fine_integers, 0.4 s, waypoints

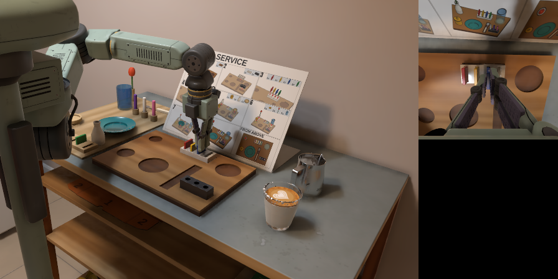R 635 -111 64, 12 0 -99, 1 -100 0, 6. Base. Camera -167 -689 546, 74 51 -43, 59 -81 6
63546,-11109,6361,-31359,-224,-1810,590,0,0,0

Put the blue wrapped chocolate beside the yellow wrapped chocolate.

64099,-11161,5356,-31418,-211,-62,605,4,0,0
